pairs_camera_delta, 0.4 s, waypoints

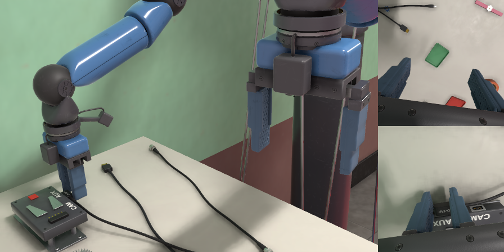R -232 128 955, 7 91 41, 68 26 -69, 29. L 127 25 525, 5 91 40, 81 20 -56, 94. Base. Camera 530, -5 -91 -40

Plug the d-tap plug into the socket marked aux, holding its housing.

R: position x=+2 y=-1 z=+2 rotation rx=-0.3 ry=+0.1 rz=+0.5 grip=+21 | L: position x=+0 y=-1 z=+0 rotation rx=+0.1 ry=+0.0 rz=+0.0 | base forward=+0 left=+0 turn_left=+0.0
